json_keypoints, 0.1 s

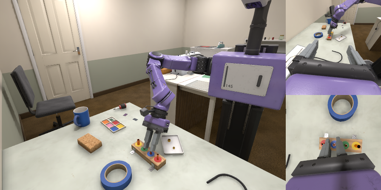R 635 -223 67, 51 2 -86, 4 -100 0, 21. L 585 176 216, 0 -97 -23, -97 6 -23, 94. Camera 1020 73 492, -71 -59 -38, -63 78 -4
{"right": {"points": [573.7, -225.2, 169.8, 634.3, -202.3, 66.7, 635.9, -242.8, 66.7]}, "left": {"points": [585.3, 292.6, 243.8, 529.4, 179.0, 203.7, 640.3, 172.6, 229.3]}}

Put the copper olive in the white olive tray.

{"right": {"points": [572.7, -224.7, 151.8, 633.5, -203.0, 48.9, 635.1, -241.1, 48.9]}, "left": {"points": [585.3, 292.5, 244.0, 529.5, 178.8, 203.8, 640.4, 172.4, 229.5]}}
